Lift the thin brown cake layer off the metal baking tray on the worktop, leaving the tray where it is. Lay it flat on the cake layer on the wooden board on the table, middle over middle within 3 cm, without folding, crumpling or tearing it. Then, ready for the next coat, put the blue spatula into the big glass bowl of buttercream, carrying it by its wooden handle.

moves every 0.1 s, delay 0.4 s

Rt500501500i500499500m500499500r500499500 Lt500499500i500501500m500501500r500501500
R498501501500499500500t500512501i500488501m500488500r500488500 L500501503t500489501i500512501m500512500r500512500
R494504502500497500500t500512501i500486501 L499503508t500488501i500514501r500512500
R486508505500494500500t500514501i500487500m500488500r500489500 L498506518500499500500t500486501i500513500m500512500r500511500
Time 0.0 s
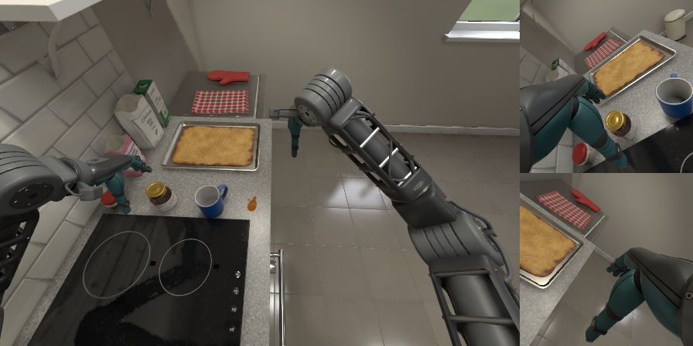C554 R526592345500600500504500600096t515488623i521606624m504606625r487607622e590584270 L425598306499600500495500400096t515512623i521394624m504394625r487393622e371603231

R478513508500491500500t500513500i500488500m500488500r500488500 L497509529500497500500t500487500i500512500m500512500r500512500
R471517511500487500500t500513500i500488500m500488500r500488500 L496513539500497500500t500488500i500512500m500512500r500512500
R466521512500484500500t500512500i500488500m500488500r500489500 L496516547500497500500t500488500i500512500m500512500r500512500
R463523513500483500500t500510500i500495500m500488500r500489500 L496518551501496499500t500490500i500505500m500510500r500510500
R461523514500483501500t500502500i500495500m500495500r500495500 L496518552501496499500t500497500i500504500m500505500r500505500
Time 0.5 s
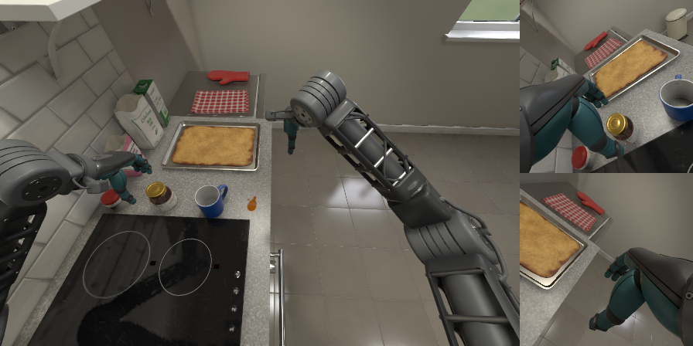C554 R523594346500600500499500600073t515503625i521589625m504592625r488593622e589584270 L424599311499600499495499400073t515497625i521411625m504408625r488407622e372603233

R461523514501482501500t500502500m500496500r500495500 L495518552501496500500t500498500m500504500r500504500
R461523514501482501500t500502500 L494518552501496500500t500498500i500503500m500501500r500502500
R462523514500483500500t501515498i500492499m500495499 L495519552501496500500t501487498i500508499m500505499
R463523514500483500500t500506499i500496499m500498499 L495519552501496500500t500495499i500503499m500502499
R467525516501485501500t500498500i500501500m500501500 L496521550501497500500t500502500i500498500m500499500
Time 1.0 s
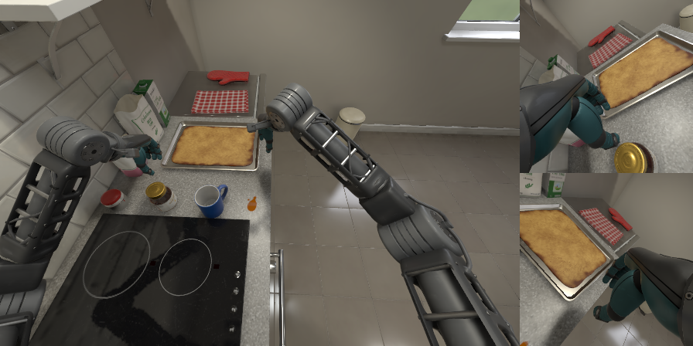C554 R505605353500600499471501596044t515517625i521576625m504576625r488577622e577587273 L422608335500600499502499400044t515483625i521424625m504423625r488423622e379605244

R473528519501488501500e468489502 L497523546501497500500t499506501m500498501
R482528520500492500500i500503501e470483501 L499525538
R491524521500495500500e471481500 L500524531
R497520518e474487498 L500521522501499500500
R500513514501500501500e481491497 L500515514
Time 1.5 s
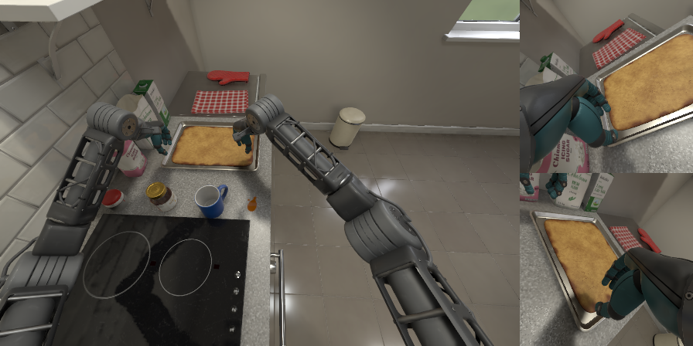C554 R487617360500600500445500583035t515523624i521572625m504573625r488574622e561587274 L420617361500600499508499400037t515478624i521427625m504426625r488425622e392604258

R501507508e489495498 L500508507
R501503503
hold
hold
hold
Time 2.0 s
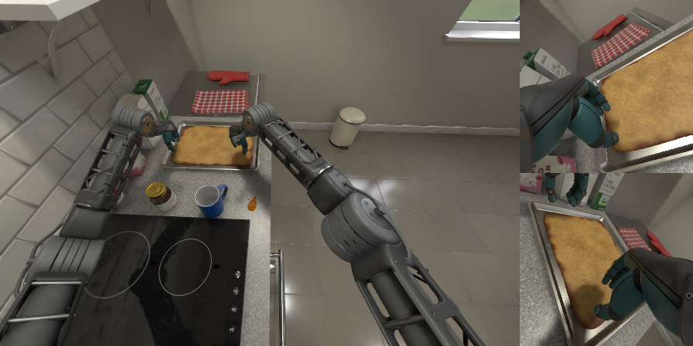C554 R483627369500600499440500580039t515520624i521574626m504574625r488574622e546579274 L420627373500600499510499400040t515481624i521426625m504425626r488425622e401603265

R500501500 L500501500
R500505500e499505500 L500506500e500506500
R500512500e499511500 L500512500e500512500
R500515500e499515500 L500515500e500516500
R500511500e500511500 L500511500e500512500
hold
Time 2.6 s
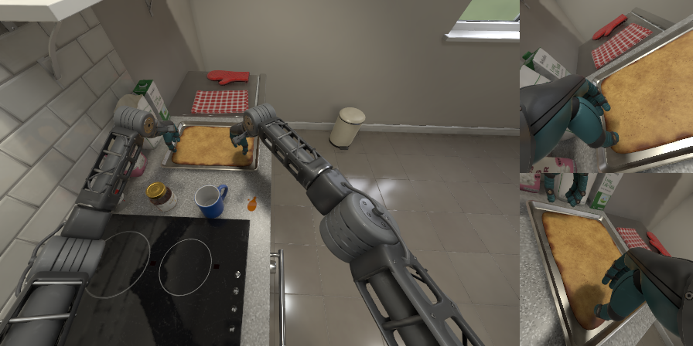C554 R483628369500600500440500580039t515520624i521574626m504574625r488574622e546579274 L420628374500600500510500400040t515481624i521426625m504425626r488425622e401603265

hold
hold
hold
R499505499 L502507499
R498510498 L504513499
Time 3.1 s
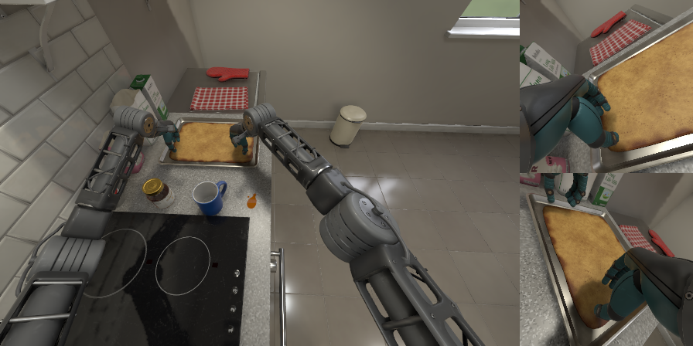C555 R484633372500600500439500579039t515520624i521574626m504574625r488574622e547584278 L420633375500600500511500401040t515481624i521426625m504425626r488425622e403609266

R497516497e499504500 L505520499
R497518498e499502498 L504523500
R499518500e496502499 L502523500
R499517500e496503498 L500518500
R500514500e497501498 L499513500
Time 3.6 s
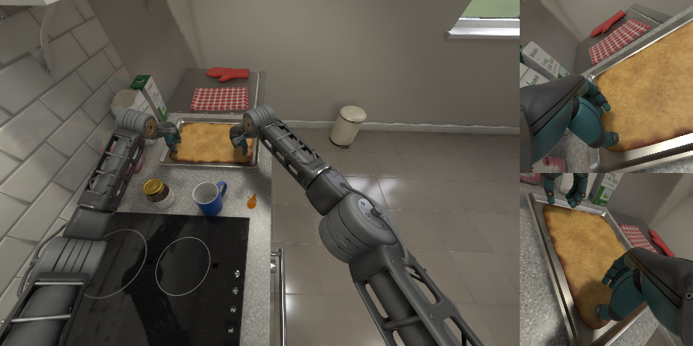C555 R483635372500600500439500579039t515520624i521574626m504574625r488574622e547585277 L421636375500600500511500401040t515481624i521426625m504425626r488425622e403610265

R500510499 L500512499
Ri500501500 L500512498
Li500498501m500497501
Ri500502500m500501501r500501500 Lr500499500
Li500497501m500496501
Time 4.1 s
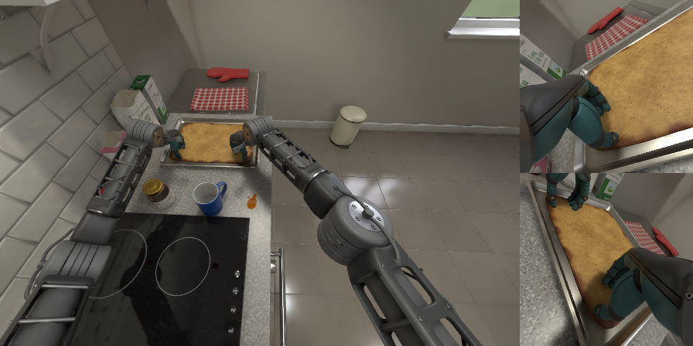C555 R482642371500600500439500579038t515520624i521573626m504574625r488574622e546586277 L422643375500600501511501401040t515481624i521426625m504427625r488425622e404613264

Ri500502500m500502501
R501508497t500505500i500496500m500496500r500495500 Lt500494500i500505500m500503501r500505500
R500508497
R500509497r500495500 Li500505500m500504501r500505500
R500510496t500505500i500496500m500496501r500495500 L500511495t500494500i500506500m500504500r500505500
R500511496t500506500i500496500r500495500 Lm500505500r500505500
R499511496t500502500i500496500m500496500r500495500 L499511495t501499500i500506500m500505500r500505500
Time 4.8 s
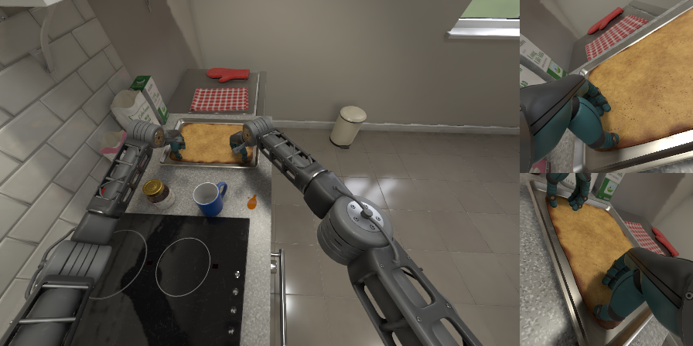C554 R480639376500600501440499580037t515520624i521572625m504572625r488573622e542581280 L421639381500600501510501400039t515482624i521428625m504428625r488426621e401608269

Ri500496500m500495500r500494500 Li500507499m500504500r500505500
R499511495i500496500m500495500r500494500 Li500507499m500505500r500505500
Ri500496500m500496500r500494500 Li500507499r500505500
R499511494i500495500m500496500r500494499 Li500505500m500504501r500506500
R499511494i500495500m500496500r500493499 Li500505500m500504501r500506500
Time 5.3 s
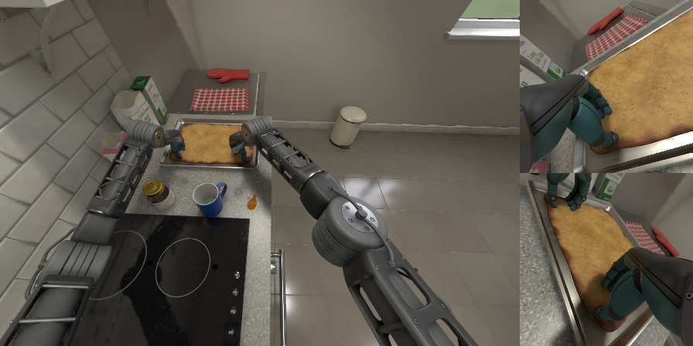C554 R480638377500600500440500580033t514518625i521567625m504566625r487565622e539581280 L420639381500600501510501400032t515481625i521434626m504434625r488434622e401608269

R499511495i500495500m500496501r500494499 L499511494i500506500m500505500r500506500
R499511494i500495500m500496501r500494500 Li500507500m500505500r500506499
R498511494i500494500m500495500r500495500 Li500507499m500505500r500507499
Ri500494500m500495500r500495500 Li500509498m500505500r500506499
R498512493i500493500m500495500r500495500 Li500503499m500505500r500505500
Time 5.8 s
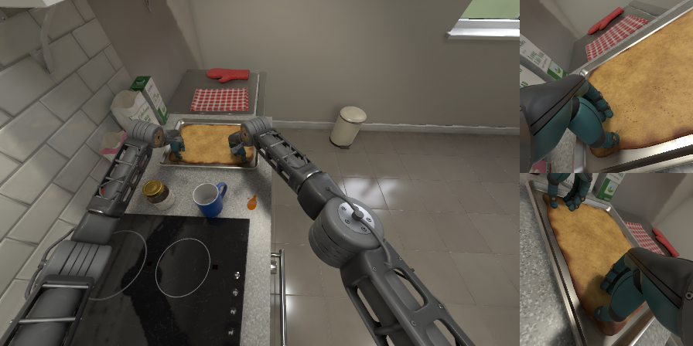C554 R479638377500600501440500580029t513517625i521561626m504560625r487557622e538581279 L420639382500600501510501400027t515483625i521441626m504440625r487441622e401608269

R499512493i500493499m500495500 Lm500505500r500505500
R499512493i500493498m500495500 Lm500505500
R499512493m500495500 L499511493t499492500i500501500m500501500
Rt503517498i500494498m500498499 Lt501475495i499511496m500504497
Rt505534491i499486493m501494496 Lt503459487i498521491m501509495
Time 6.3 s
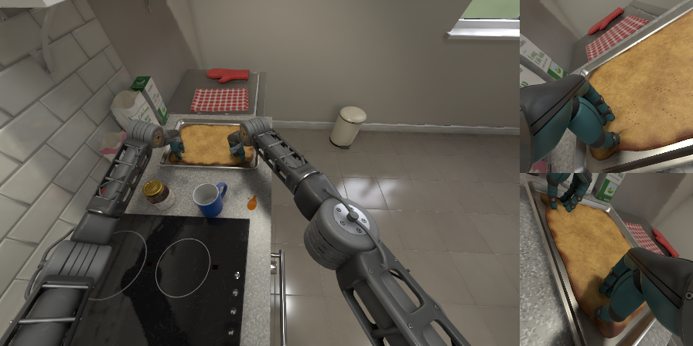C554 R478638377500600501440499580022t513517625i521554626m504553625r487549622e535580278 L420639381500600501510501400020t516483625i521449626m504448625r487450622e401608269

R500511494t508548482i497478488m501490494 Lt505452478i497526486m501513493
Rt508545479i498478487m501489494 Lt505462481i497523487
Rt507538482 Lt505462481i497524486m500512494
Rt507538481i497479487m499490495 Lt505462480m501513494
Rt508540480m500488494 Lt505461480
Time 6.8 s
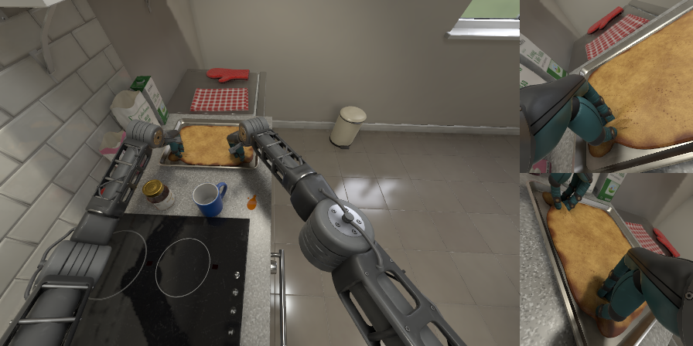C555 R480643372500600500439500579006t512525624i520544623m504548624r487547622e536584274 L422644376500600500511500401001t515469623i521453624m505452624r487453622e404613264

hold
R500509496t508540480 Lt506461479
R500506496 L499507496t506460479
R500503496 L500503496
R499497497t507540479 L501497496
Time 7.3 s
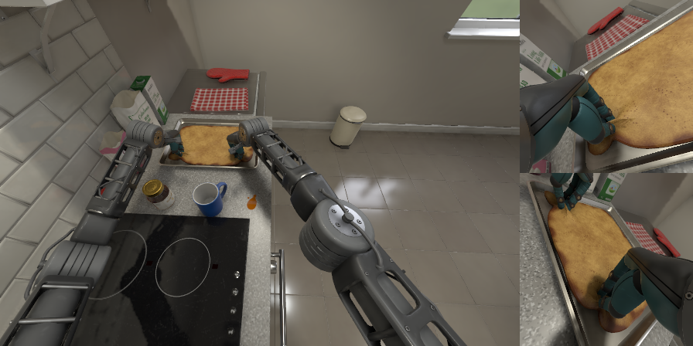C555 R479643372500600500439500579000t513533623i521544623m504545624r487547622e536584274 L422644376500600501511501401000t515466623i521453625m504454624r487454621e404613264

R499490499 L501490498
R499481500500500500500 L501481500500501500500
R501475502 L502474502
R503472502 L504470502
R503471501 L505471500
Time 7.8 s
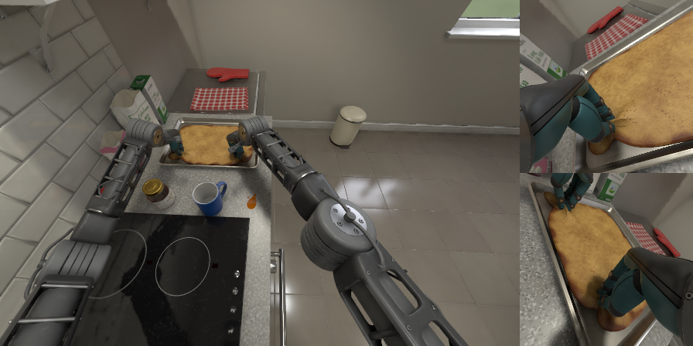C555 R479642371500600500439500579000t513534623i521545624m504546624r487547622e537584274 L422643375500600500511500401000t515465623i521452625m504454625r487454622e404612264

R502475500 L503475500
R502481501 L502482501
R501490500 L501491501
L501497500
hold
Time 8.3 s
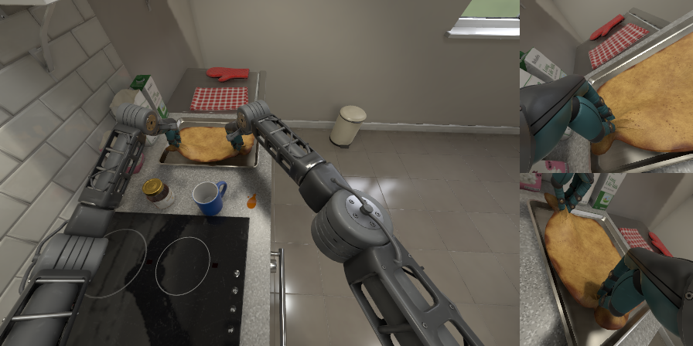C555 R480629372500600500439500579000t513534623i521545624m504546625r487547622e541579277 L423630376500600500510500401000t515465623i521452625m504454625r487454622e404608267

hold
hold
hold
R500495500 L500496500
R501489501 L500489500
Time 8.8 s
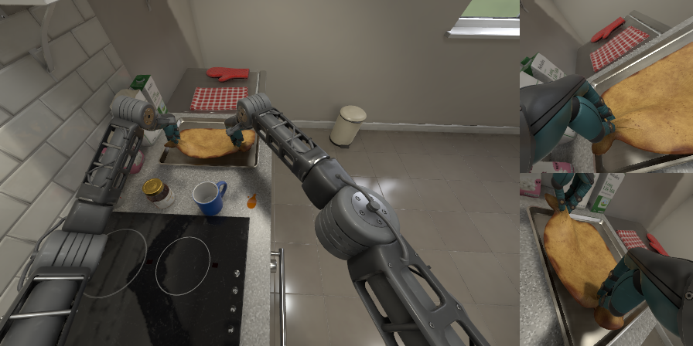C555 R480626372500600500439500579000t513534623i521545624m504546625r487547622e543577277 L424626376500600500510500401000t515465623i522452625m504455625r487454622e405606268

R501479502 L501479501
R502470502 L502470502
R501461501 L503461502
R503456501 L504455501
R505454501 L506453501
R509455501 L509455501
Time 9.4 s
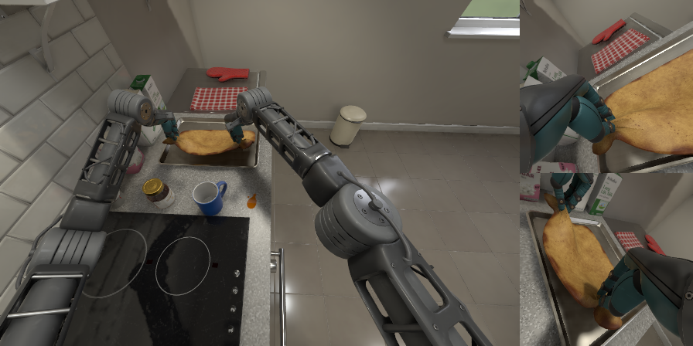C555 R480620372500600500439500579000t513534623i521545624m504546625r487547622e542575277 L424621376500600500510500401000t515465623i522452625m504455625r487454622e405604269

R516458500 L517458500
R523462500e526483504 L523463499
R528470499e537486507 L527471499
R526478499 L526479499
R520487498 L520486499
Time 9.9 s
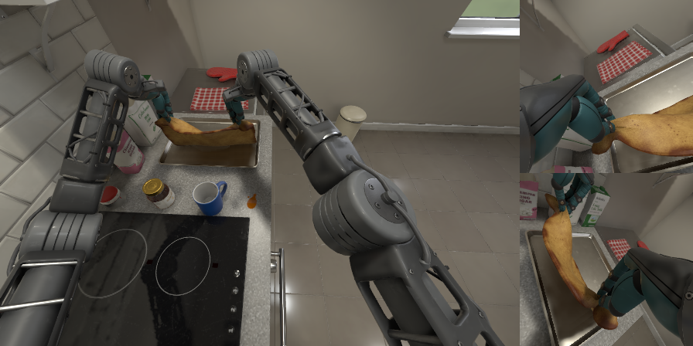C555 R483598373500600500439500579000t513534623i521545624m504546625r487547622e539564276 L427599377500600500511500401000t515465623i522452625m504455625r487454622e408594275

R513492499 L513491499
R507496500 L506496500
hold
L500499500
hold
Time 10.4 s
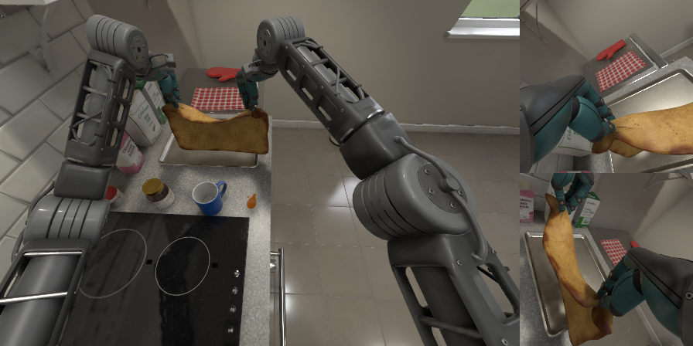C555 R495586372500600500439500579000t513534623i521545624m504546625r487547622e553558278 L439587376500600500511500401000t515465623i522452625m504455625r487454622e415586279

hold
hold
hold
hold
hold
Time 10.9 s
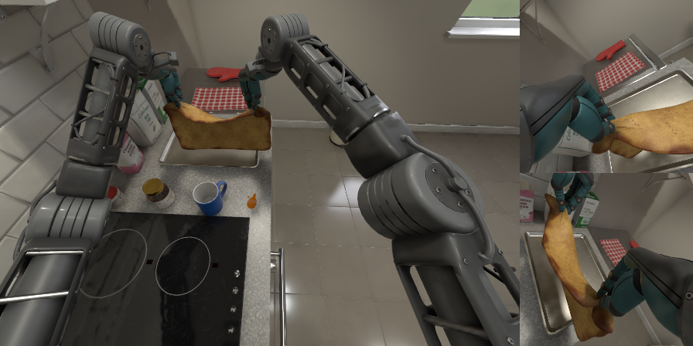C555 R496585373500600500439500579000t513534623i521545624m504546625r487547622e555557278 L440586376500600500511500401000t515465623i522452625m504455625r487454622e416586280

hold
hold
hold
hold
hold
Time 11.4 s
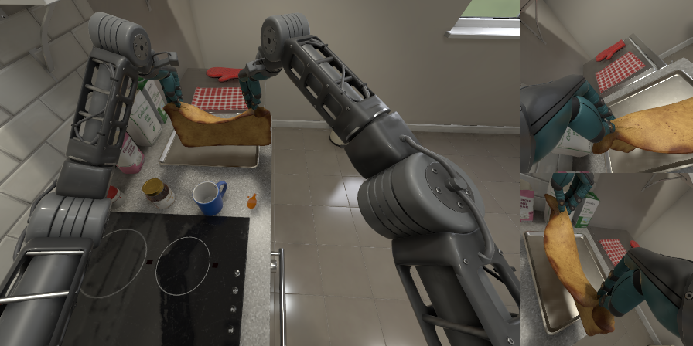C555 R496585373500600500439500579000t513534623i521545624m504546625r487547622e555557278 L440586376500600500511500401000t515465623i522452625m504455625r487454622e416586280

B500498498
B500493493
B500487486
B500480479
B501473472
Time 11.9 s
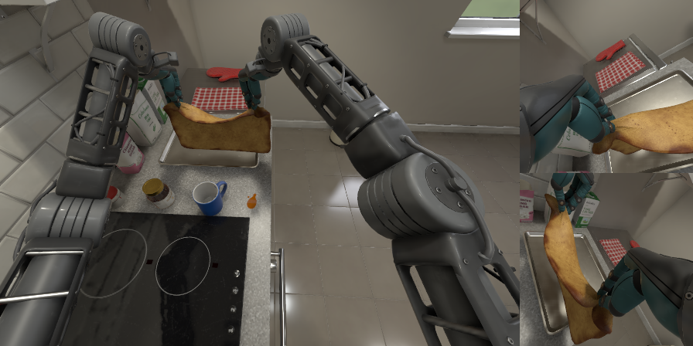C555 R496585373500600500439500579000t513534623i521545624m504546625r487547622e555557278 L440586376500600500511500401000t515465623i522452625m504455625r487454622e416586280

B501467466
B502461460
B504455455
B506449450
B508444445
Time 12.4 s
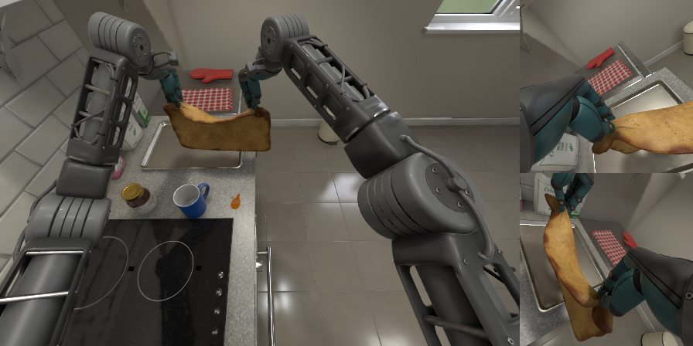C554 R502582377500600500441500581000t513534623i521545624m504546625r487547622e556553282 L447582382500600500508500400000t515465623i522452625m504455625r487454622e418582285

B511440441
B514436438
B518433435
Rt507539479 Li496526485 B522430432
B526429430
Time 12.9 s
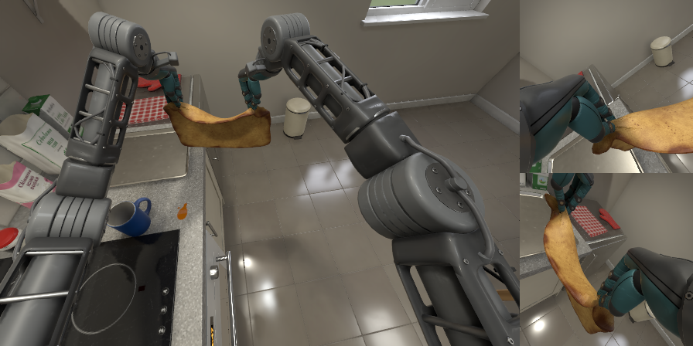C554 R503586374500600500440500580000t513534623i521545624m504546625r487547622e556558280 L447587379500600500509500400000t515465623i522452625m504455625r487454622e418586280

B530429429
B534430428
B537432428
B540435429
B543439431
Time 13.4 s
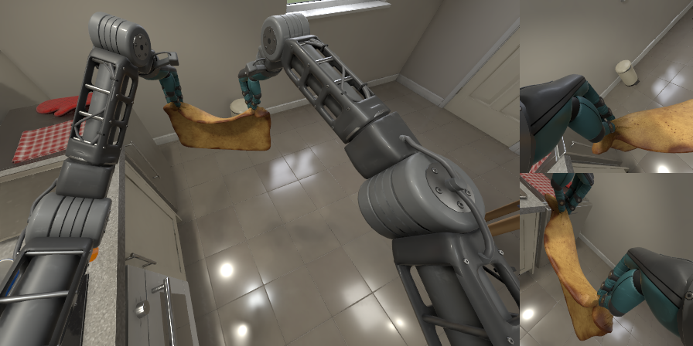C555 R502583373500600500442500581000t513535623i521545624m504546625r487547622e551555277 L446583379500600500507500400000t515465623i521452625m504455625r487454622e413583280

B544443433
B544447436
B544453439
B543459443
B540464447
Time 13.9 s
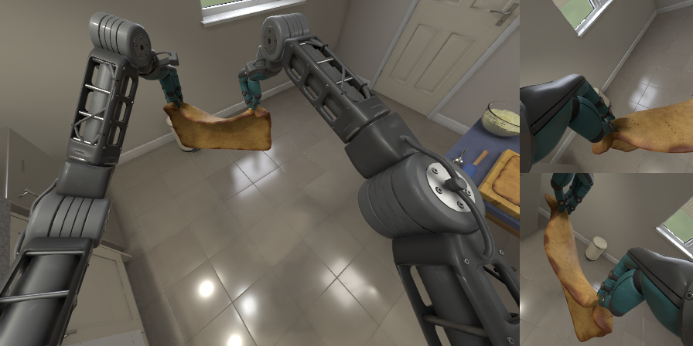C554 R500583376500600500442500582000t513535623i521545624m504546625r487547622e550555279 L445583382500600500507500400000t515465623i521452625m504455625r487454622e412583283

R499500499 B537469452
B534474457
B530479463
B525483469
B520487475
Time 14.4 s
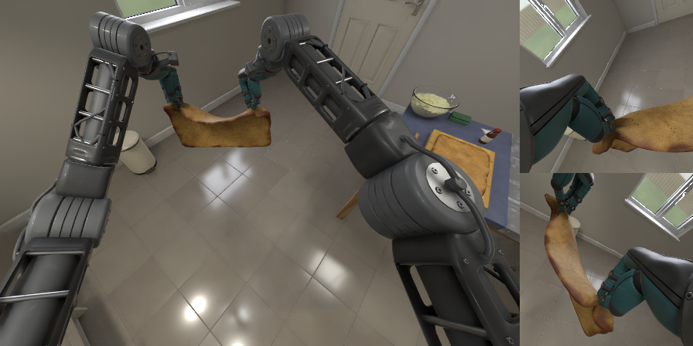C555 R497582374500600500441500581000t513535623i521546624m504546625r487547622e550554277 L442582380500600500508500400000t515465623i521452625m504455625r487454622e411582281

B515491482
B510494489
B504497495
B503498496
B507497492
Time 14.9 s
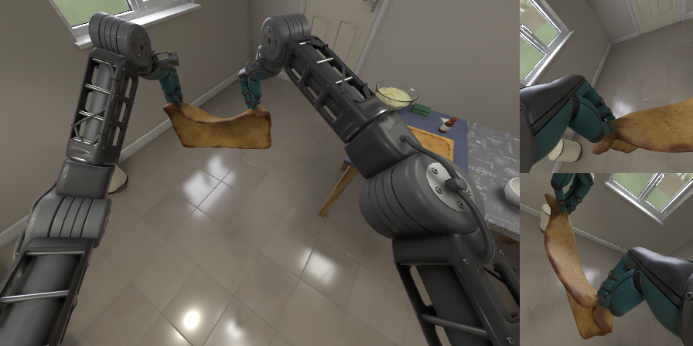C555 R496583377500600500440500580000t513535623i521546624m504546625r487547622e552555282 L440584382500600500509500400000t515465623i521452625m504455625r487454622e413583285

B513493485
B519489478
B525487471
B531485465
B537482460
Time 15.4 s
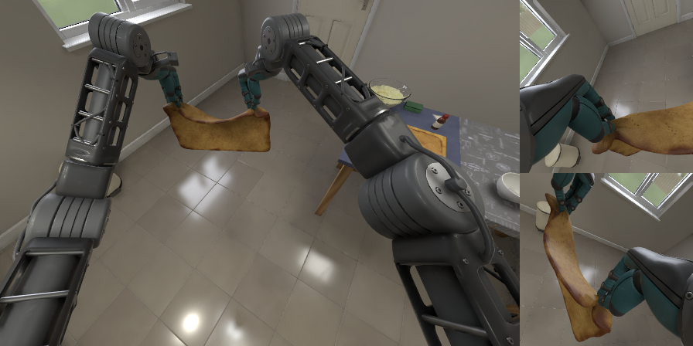C555 R493585375500600500439500579000t513535623i521546624m504546625r487547622e552557281 L438586379500600500511500401000t515465623i521452625m504455625r487454622e413585282

B543480455
B549480450
B554480445
B559480441
B564481438
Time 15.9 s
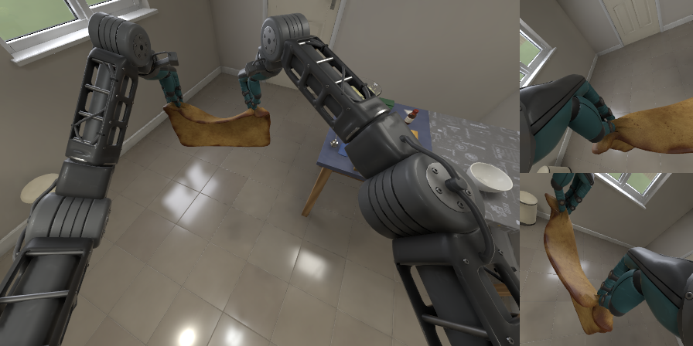C555 R497585375500600500441500581000t513535623i521546624m504546625r487547622e551557278 L442585380500600500508500400000t515465623i521452625m504455625r487454622e413585282

Rt507539479 B569483435
B572486433
B575489431
B577492430
B578495429
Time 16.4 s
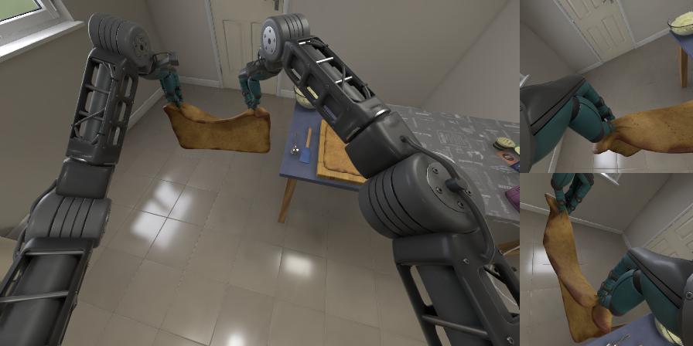C555 R499585377500600500441500581000t513535623i521546624m504546625r487547622e552557279 L443585382500600500508500400000t515465623i521452625m504455625r487454622e413585282

B578499430
B576504431
B574508432
B570510434
B566512437
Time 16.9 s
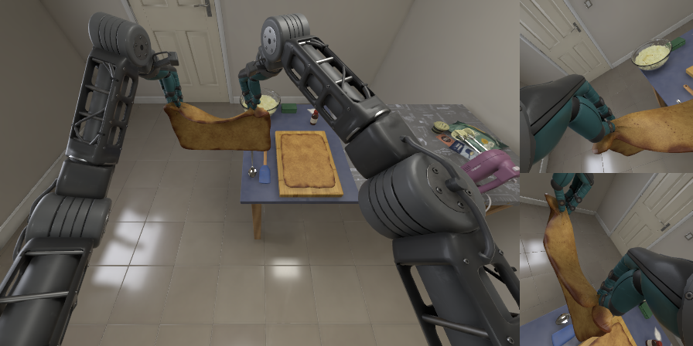C554 R495585379500600500442500582000t513535623i521546624m504547625r487547622e547557280 L439586385500600500506500400000t515465623i521452625m504455625r487454622e409586284

B561515441
B556517444
B551517449
B545517453
B538516458
